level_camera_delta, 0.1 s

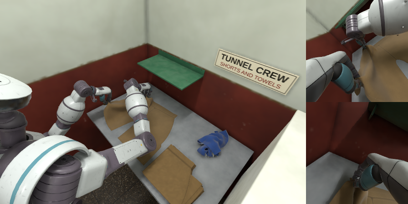R -59 863 1058, 7 97 22, 80 -18 57, 0, tips 21 48 154, 32 67 156, 5 66 155. L -335 794 895, 1 98 19, -65 16 -74, 0, tips 21 -41 153, 26 -62 154, 6 -59 154. Base. Camera 952, 0 67 74, 100 0 0

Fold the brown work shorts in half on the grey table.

R501499500t503530488i497481492m501491496 L501499500501500499500t503474491i503516493m501507496 B500500500
